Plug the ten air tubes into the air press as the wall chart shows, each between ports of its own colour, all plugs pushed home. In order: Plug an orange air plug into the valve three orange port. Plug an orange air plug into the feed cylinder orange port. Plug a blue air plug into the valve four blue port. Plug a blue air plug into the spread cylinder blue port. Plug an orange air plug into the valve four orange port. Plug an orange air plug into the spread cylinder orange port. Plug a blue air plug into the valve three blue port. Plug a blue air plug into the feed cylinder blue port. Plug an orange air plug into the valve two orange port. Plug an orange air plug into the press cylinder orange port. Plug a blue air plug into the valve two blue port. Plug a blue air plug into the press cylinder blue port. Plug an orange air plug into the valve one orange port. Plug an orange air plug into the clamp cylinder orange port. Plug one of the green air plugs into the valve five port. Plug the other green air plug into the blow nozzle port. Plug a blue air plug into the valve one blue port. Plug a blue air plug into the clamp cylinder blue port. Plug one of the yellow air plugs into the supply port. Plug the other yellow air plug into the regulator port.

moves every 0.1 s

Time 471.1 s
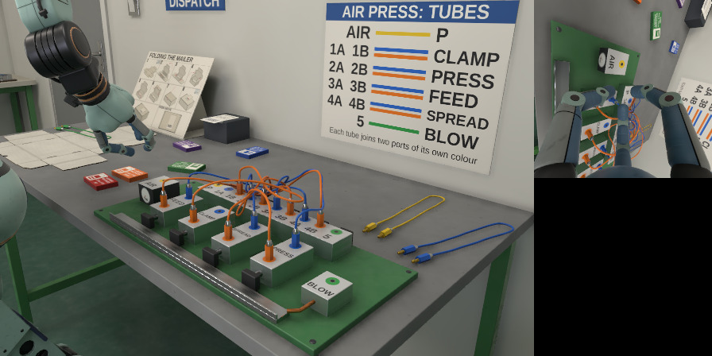C519 R434554479526576559579448533026t500479647i518511646m482511647e386430466

R473500544506503516500
R473500544505503517500
R473500544504502517500
R473500544503501516500
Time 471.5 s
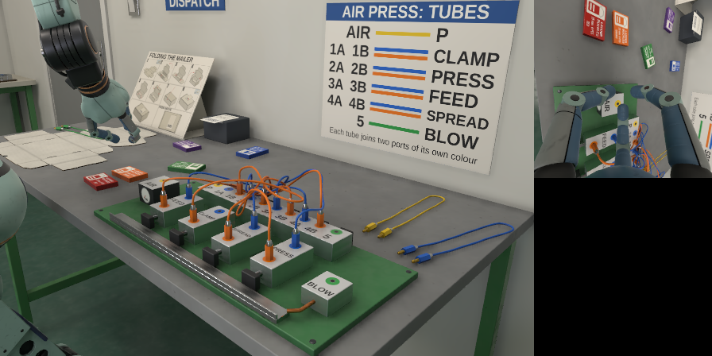C519 R421554499509577563591468527026t500479647i518511646m482511647e383428475

R473500544502500516500
R473500544501499516500
R473500545500498516500
R473500546499497515500
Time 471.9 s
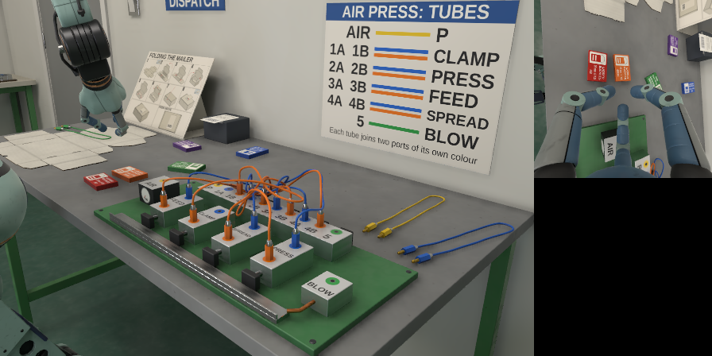C519 R408554519490577563596490528026t500479647i518511646m482511647e380427485

R473500545498497515500
R473500545497496514500
R474500545497496513500
R474500545496496512500
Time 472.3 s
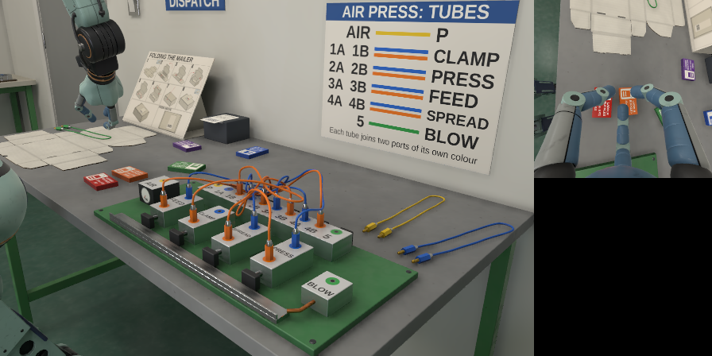C519 R396554538470576558594512533026t500479647i518511646m482511647e378428495

R473501545495496511500
R473501546495497511500
R473500546494497510500
R473500546494498509500
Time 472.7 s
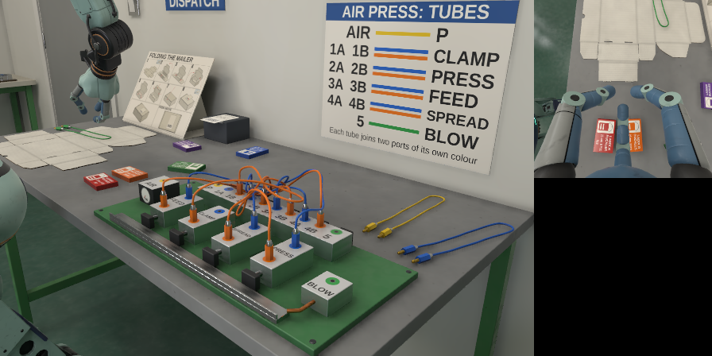C519 R383554558456576548589530535026t500479647i518511646m482511647e376430506

R473500545494499508500
R472500546493499508500
R473500546494500507500
R473501547494502506500
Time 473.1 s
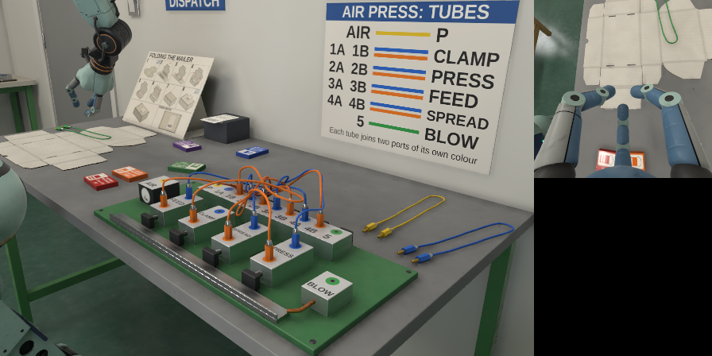C519 R370554578447575540585543531026t500479647i518511646m482511647e374433517

R473501547493502506500
R472500546494503506500
R472500546494504505500
R472501547494504505500
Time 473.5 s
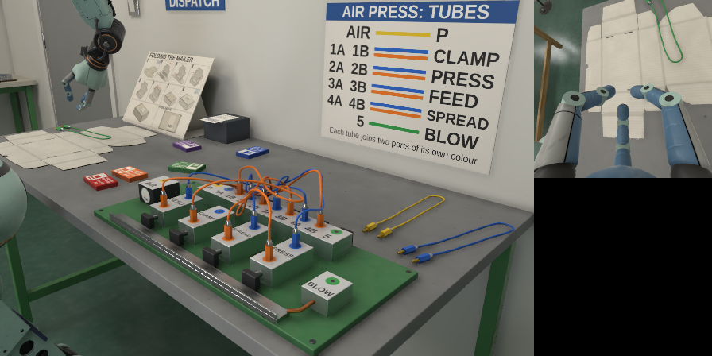C519 R357554598443575533582553522026t500479647i518511646m482511647e370438528

R472501547495505505500
R472500546495506505500
R472500546495506504500
R471501547495506504500
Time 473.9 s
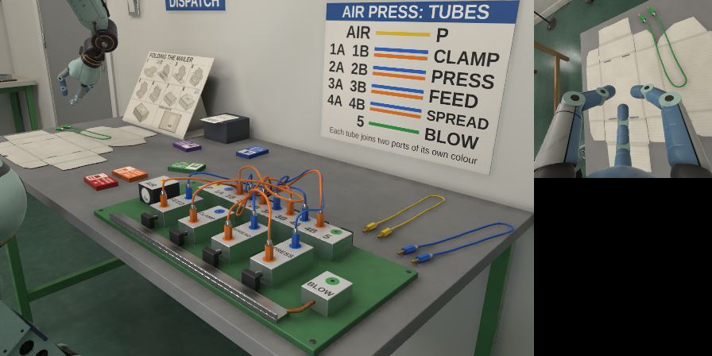C519 R345554618440574531579560510026t500479647i518511646m482511647e365445539

R471501547496507504500
R472501546496507504500
R472501546497507505500
R471502546497508505500
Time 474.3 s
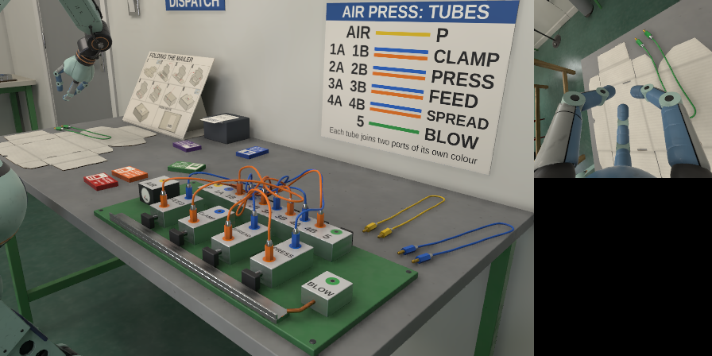C519 R332554637439572532576565498026t500479647i518511646m482511647e360454549

R471504546497508504500
R472507546498508504500
R473513544498508505500
R474519542498508505500
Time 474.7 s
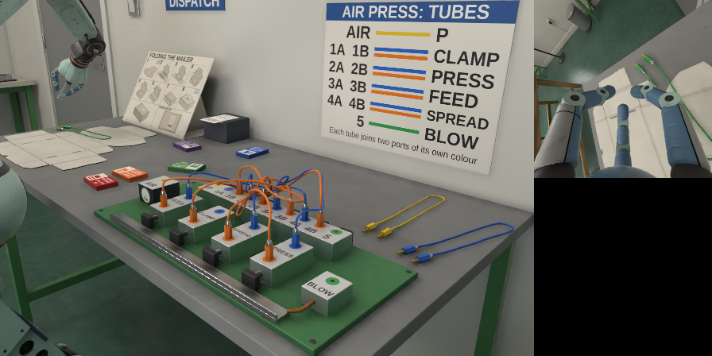C519 R320558657438570535570570486026t500479647i518511646m482511647e354468559

R477529537497508505500
R482538529495509505500
R489542519493509505500
R495541510493508504500
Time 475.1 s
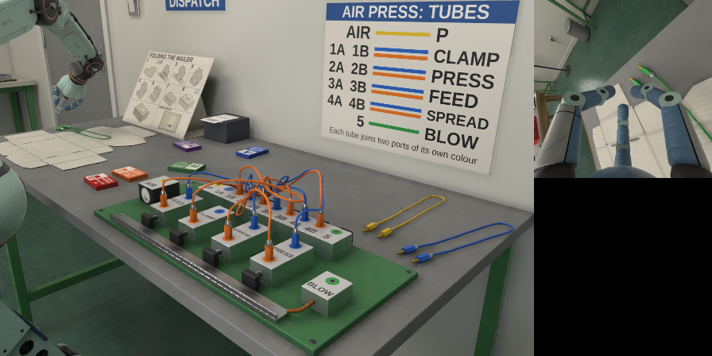C519 R313574668437569535563572470026t500479647i518511646m482511647e350488568

R499536504496505502500
R500528501498502501500
R500516500
R500506500
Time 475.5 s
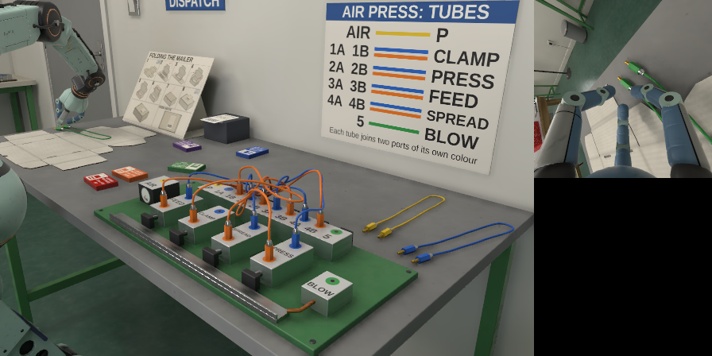C519 R313584668437570535561572466026t500479647i518511646m482511647e349499570

hold
hold
R495505506501497501500
R490510510501494502500
R490514508501494502500
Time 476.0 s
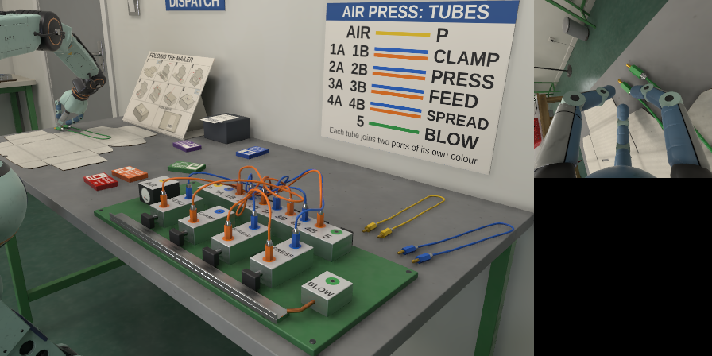C519 R311586670435569532561573469026t500479647i518511646m482511647e348507571

R494513505501495501500
R496512503
R498510502
R498509501
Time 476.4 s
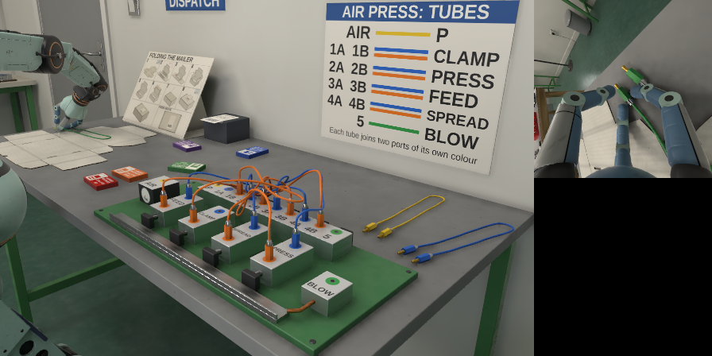C519 R309591672433568530562573473025t500479647i518510646m482509646e347520571

R498509500i501501501
R498508500m500503501
Ri502504502m499505501
Ri503505503
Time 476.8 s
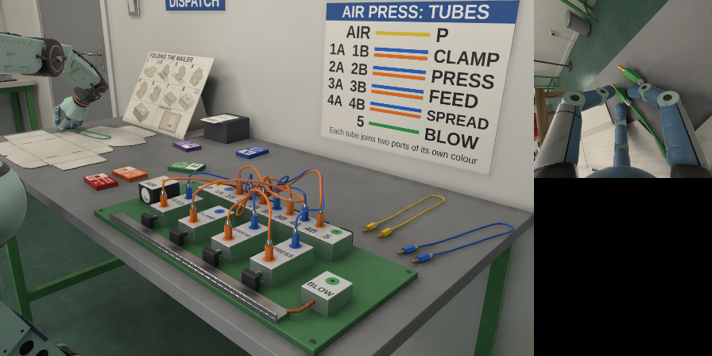C519 R309592672433568530562574473023t500479647i517507645m482506645e347522571

Ri503506503m499507502
Rt500504500i492498501m509499501
Ri486496494m514497495
Ri486497494m513497495
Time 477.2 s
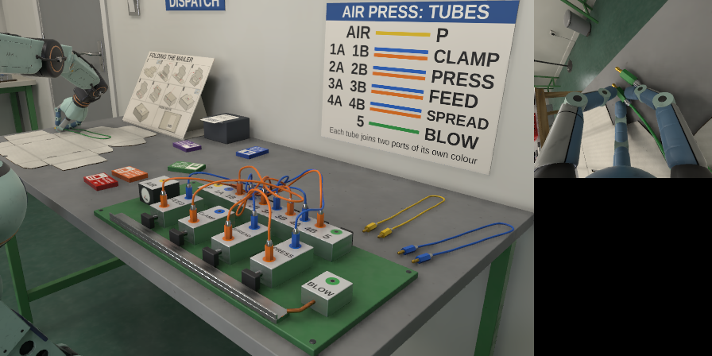C519 R308592672433568530562573473013t500482647i512503644m487503645e347522571

Ri491500496m506501498
Ri492503498m504504500
Ri492502498m503505500
Rm503505500
Rm502505500
hold
Ri492501498m502504501
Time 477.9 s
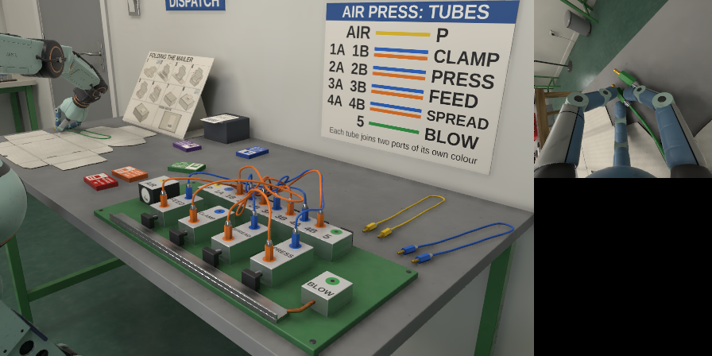C519 R308592672433568530562574473013t500483647i511503644m486503644e347522571

hold
hold
R498497499
R498491499
R499483500i492500497m505501499
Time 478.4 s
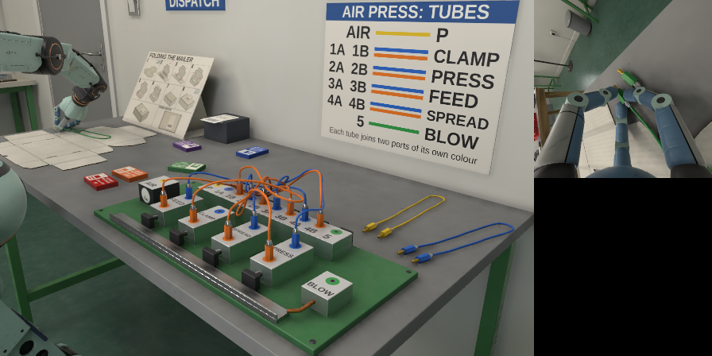C519 R308591672433568530562574473014t500483647i509504644m484507647e347519571

R501478500i492498497m509497497
R501485499i492498496m511495496
Ri491498496m513495495
hold
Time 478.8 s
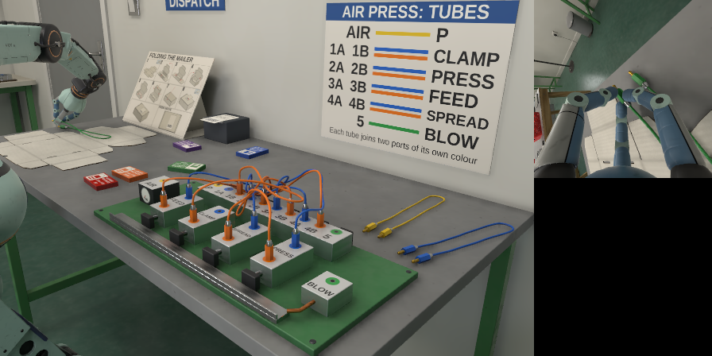C519 R308584672433568530562574473012t500483647i508503644m485506647e347512571

Ri490499496
Ri490496494m509498498
Ri485494490m516494491
hold
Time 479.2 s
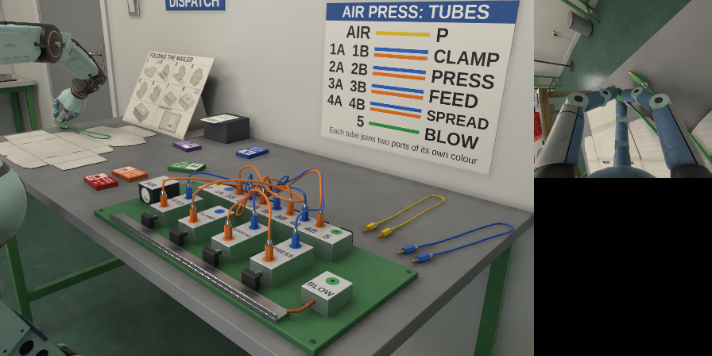C519 R308585672433568530562574473011t500483647i508500643m486505647e347512571

Ri486498492
Ri486501493m514496493
Ri486502494m513496494
hold
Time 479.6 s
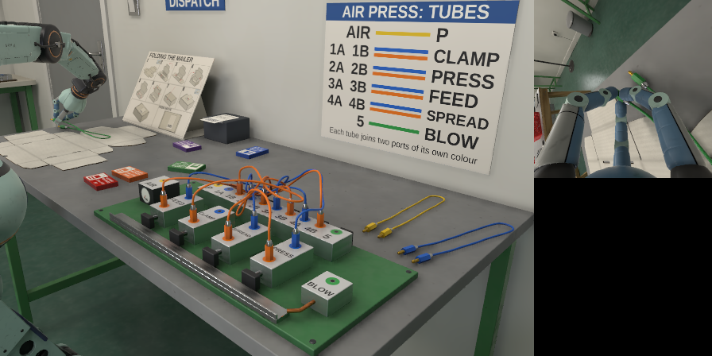C519 R308585672433568530562574472010t500483647i508498643m487503646e347512571

hold
hold
hold
R500506500
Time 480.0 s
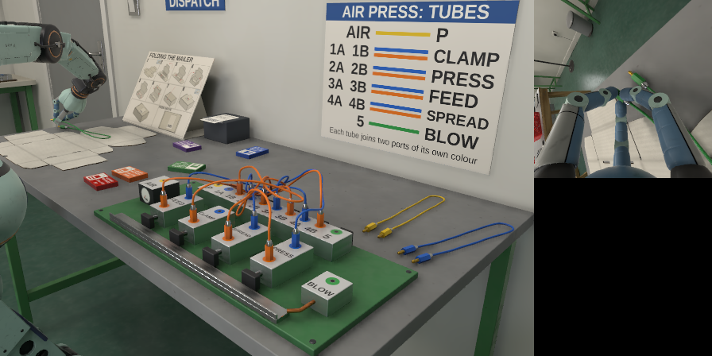C519 R308585672433568530562574472010t500483647i508499643m487503646e347512571

R500512500
R500513501
R500510500
R500506500
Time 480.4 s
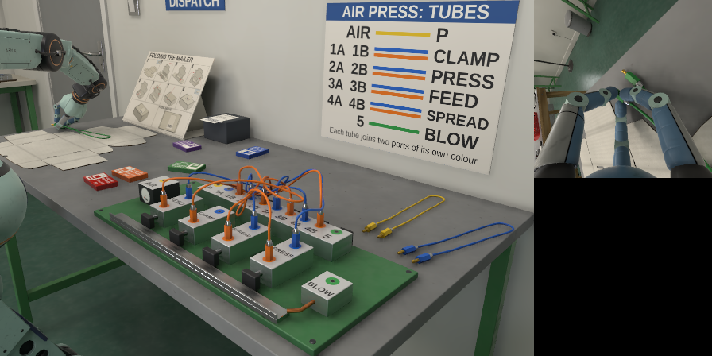C519 R308590672433568530562574472010t500483647i508499643m487503646e347518571

hold
hold
hold
hold
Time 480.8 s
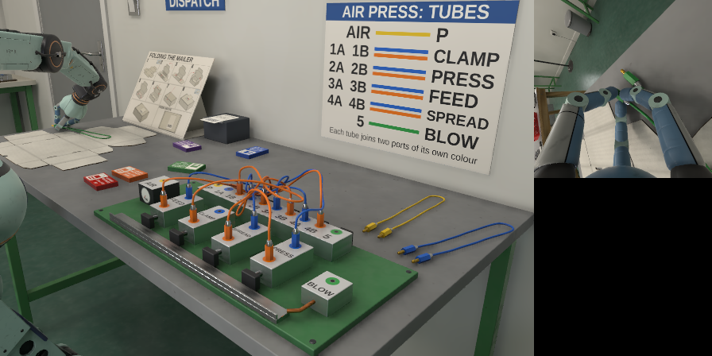C519 R308590672433568530562574472010t500483647i508499643m487503646e347519571

R500497500i489501495m510497495
R500495500i496500499m503499499
R501496500t500499500i501501500m499501500
R501498499t500496500i503502500m497502500
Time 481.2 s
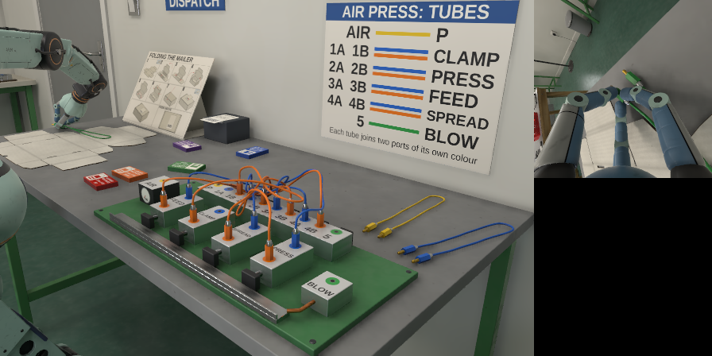C519 R308589672433568530562574472012t500482647i509499644m486504646e347517571

R503497499t500494500i505503500m496503500
R505494498t500497500i509508502m495505500
R507492496i507508503m497505501
R509489496i505508502
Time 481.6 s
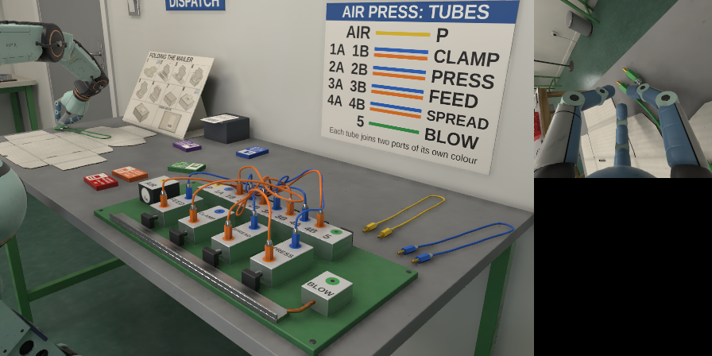C519 R311586671433568530562574473024t500478647i516506645m482509646e349512571

R511487495i503505501
R511487495i502503501m500501500
R507492497
hold
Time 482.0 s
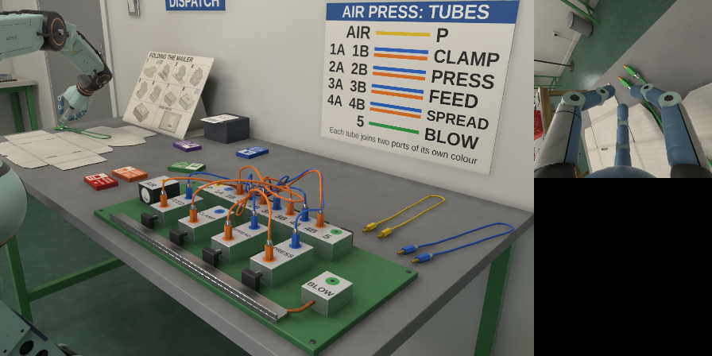C519 R315581669433568530562574473026t500478647i518510647m482510647e351505571

hold
hold
hold
R492507502500503500500t500501500i499500500m501500500
R485515505500505499500t500504499i495497498m505497498
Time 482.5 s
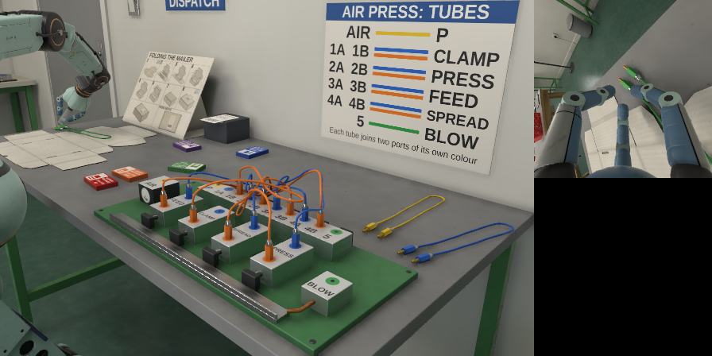C519 R312584670434568532561574471026t500479647i518510647m482510647e350505571

R486518505499505499500t500501500i499500500m501500500
R490517504500505500500t500501500
R494514502
R497511501500501500500
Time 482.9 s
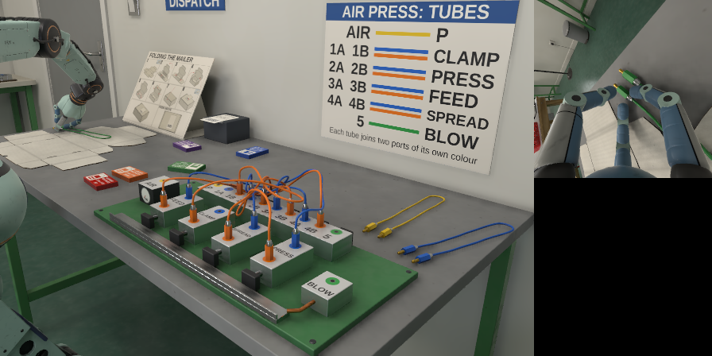C519 R308590671436568535560573467023t500480646i517510646m483510646e347509571

R498510501
R498509501
hold
hold
Ri502505502m500505501
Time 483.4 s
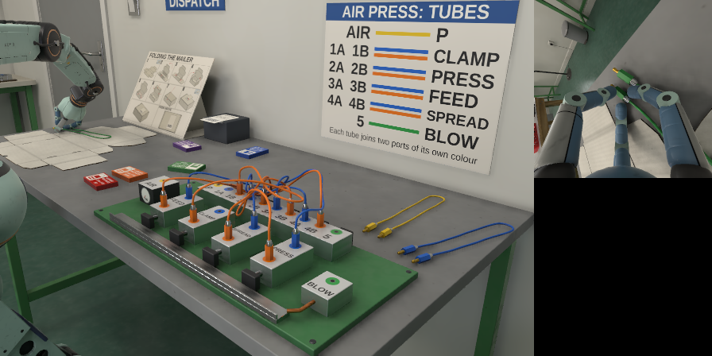C519 R308592672436568535560573467021t500480646i516507645m483506645e347512571

Rm499506502
Rt500499500i492498500m509499500
Ri487495494m514496494
Ri487496494
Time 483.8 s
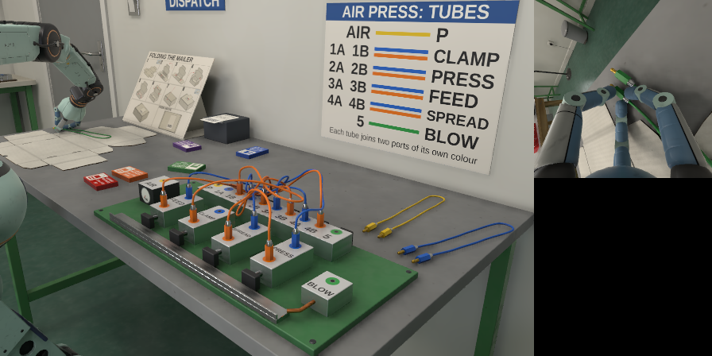C519 R308592672436568535560573467013t500480647i512503644m489503644e347512571

R498504500500500500500t500499500i492499496m507500497
Ri493502498m504502499
Ri493503499m504502500
Rm504502500
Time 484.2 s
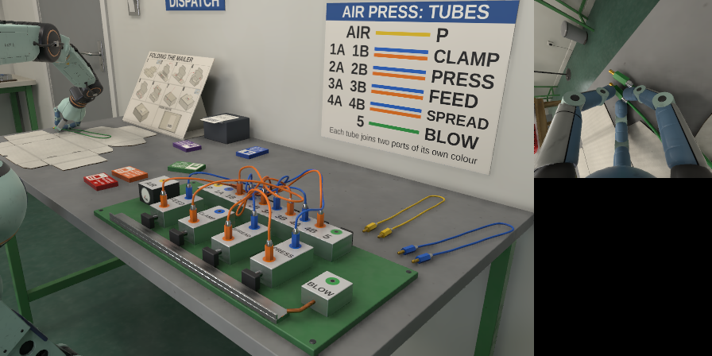C519 R308592672436568536560573467013t500479647i511503644m489503644e346512571

R499503499
hold
hold
R499497499
R499490499
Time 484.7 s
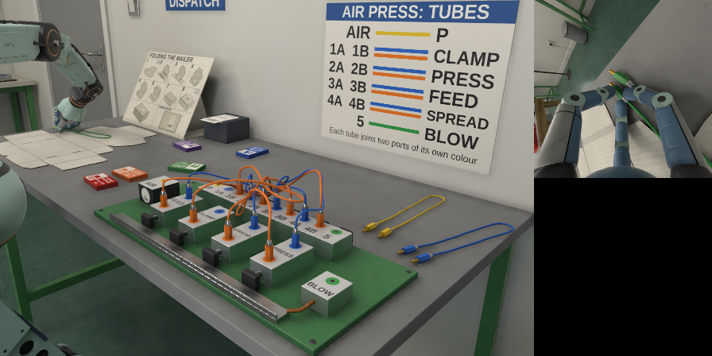C519 R308592672436568536560573467014t500479647i511504644m489504645e346511571

R499482500
R500478500i494499498m506499498
R500485500i493498497m508498496
Ri491497496m510497496
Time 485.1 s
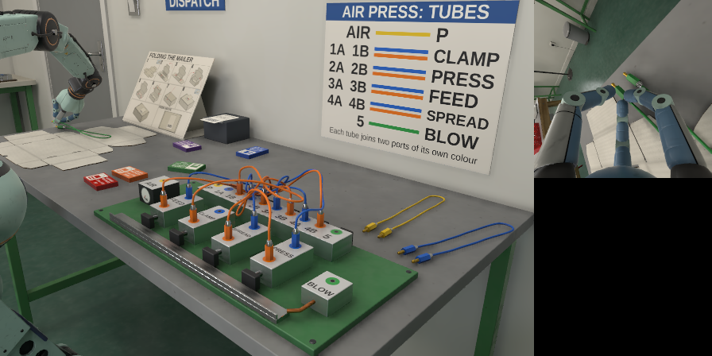C519 R308585671436568536560573467013t500479647i508505644m489505645e347504571

Rm511497495
hold
R500501500
R500506500
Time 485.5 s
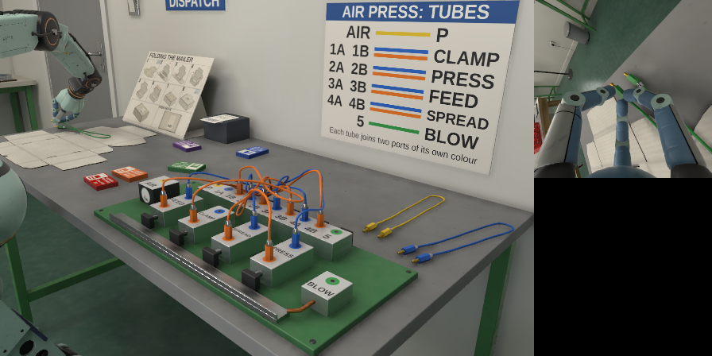C519 R308585672436568535560573467012t500479647i509504645m490504645e347505571

R500511500
R500513500
R500511500
R500506500
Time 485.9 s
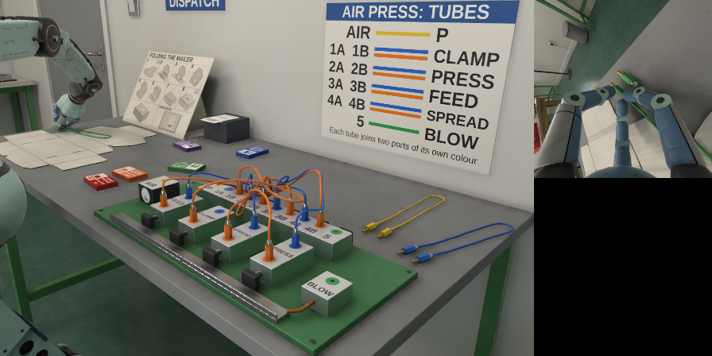C519 R308589672436568535560573467012t500479647i509504645m490504645e346509571

hold
hold
hold
R500498500i495499498m505499498
R500495500i499500500m501500500
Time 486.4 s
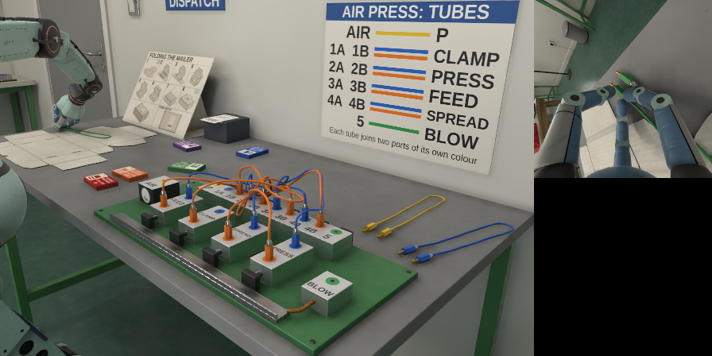C519 R308590672436568535560573467012t500479647i509504645m490504645e346509571

R501495500t500498500i502501500m498501500
R501497499t500497500i503502500m497502500
R503497498t500501500
R504495498t500501500i507504501m494504501
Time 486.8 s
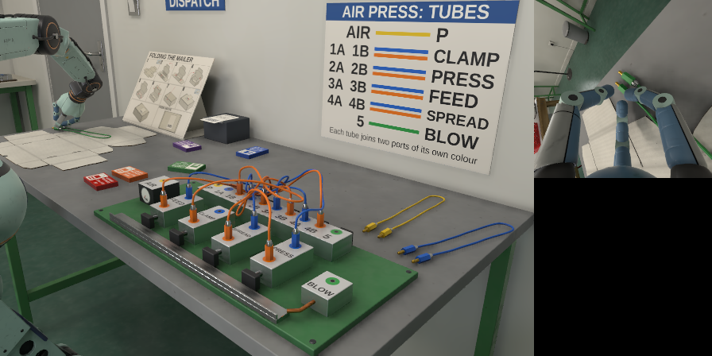C519 R308588671436568535560573467017t500477647i511505645m488506645e347507571

R507492496i507505502m494504501
R509489494m495504501
R511486494
R511487494
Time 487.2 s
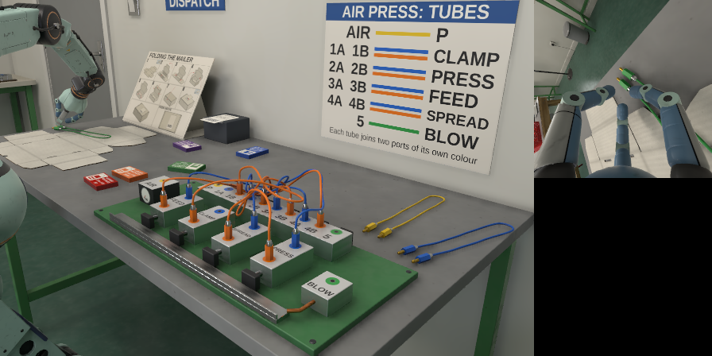C519 R312583669436568536560573467025t500478647i517510646m482510647e349499570

R506492497i501501500
hold
R500501500
hold
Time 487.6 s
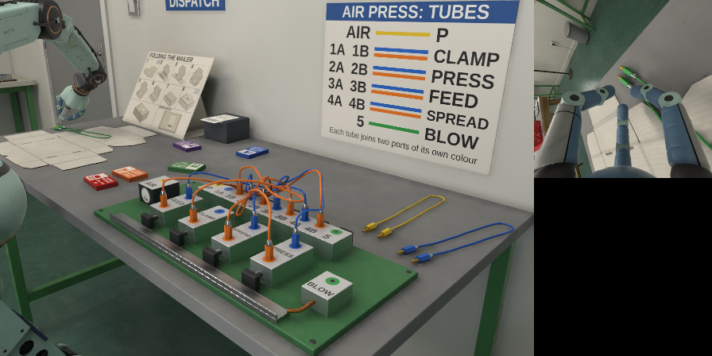C519 R314581668436568535560573467026t500478647i518510646m482510647e350497570

R499501500
R492505503500501500500
R485510506499503499500
R484514506499503499500
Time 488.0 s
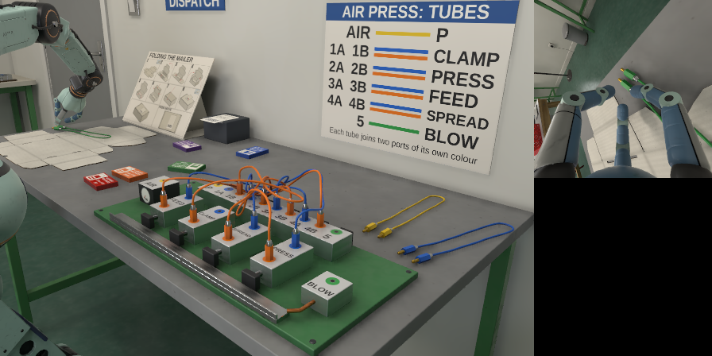C519 R309584670438569536560572465026t500478647i518510646m482510647e348500570

R487514505500503499500
R491513503
R493511502500502500500
R496511502500501500500
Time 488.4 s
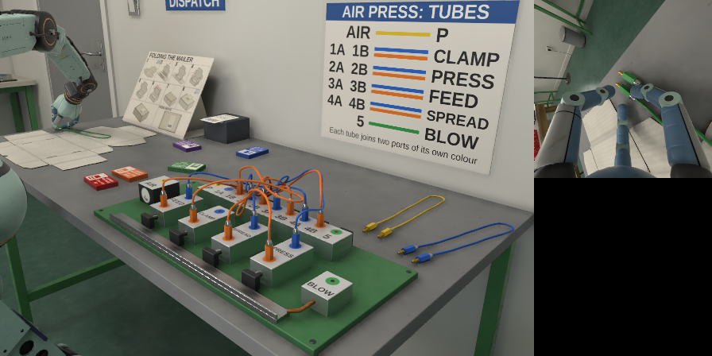C519 R306590671439570538559572463026t500478647i518510646m482510647e345504571

R498509502
R499508501
R498508500m500502500
R498508500
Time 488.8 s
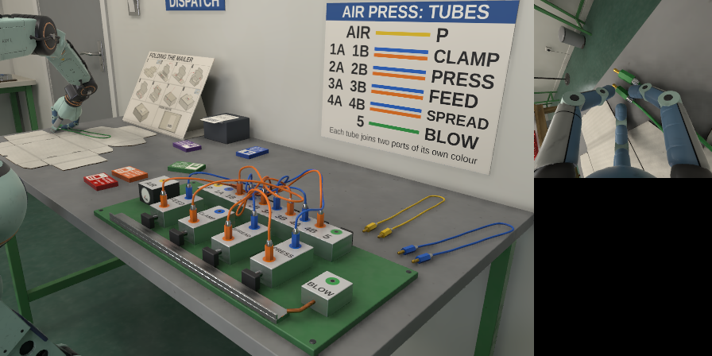C519 R306592671439569538559572463024t500478647i518507645m482507645e345507571

Ri502504502m500505501
Ri502506503m499506502
Ri502507503m499507502
R498506501i502508503m499508502
R498503503m499509503
R499502504i503509503m499509503
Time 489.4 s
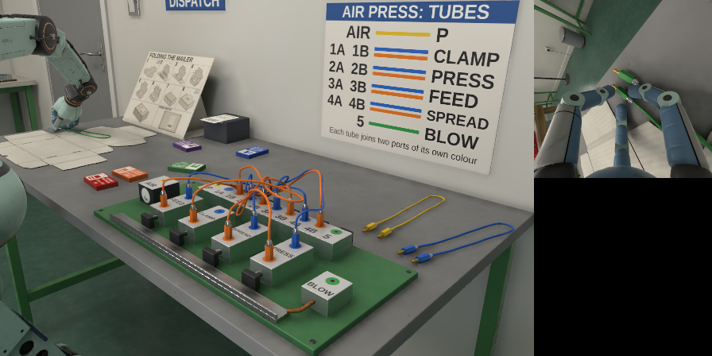C519 R306591672439570538559572463025t500478647i517509646m481508646e344508571

R499505503i504508503m500509502
R499509502m500508502
Ri506507503
R499509501i507507503
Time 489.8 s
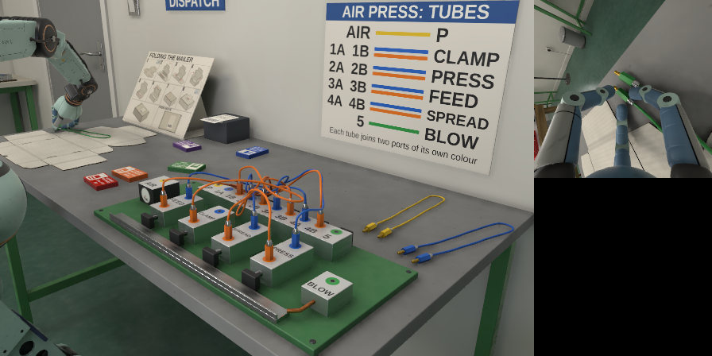C519 R306591672439569538559572463025t500478647i515510646m481509646e344509571

Ri508507504m501509502
hold
Rt500503500i494496501m509497500
Ri488492494m513495496
Rt500502500
Ri493498496m505500499
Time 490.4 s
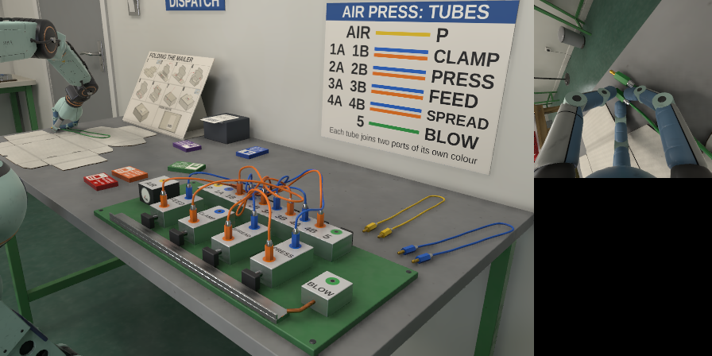C519 R306592673439570538559572463013t500481647i511503644m487502645e344510571

Ri495501498m503504501
Ri495501499
Ri495499499m502503501
Rm501503501
